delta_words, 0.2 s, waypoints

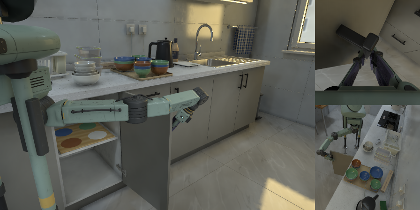R 71 509 1034, -56 81 15, 24 -2 97, 12. Base. Camera 1150, 1 34 94, 100 -2 0

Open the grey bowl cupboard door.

R right 10 away 6 tipnear 1 cw 1 tipright 2 close 12 B500500500
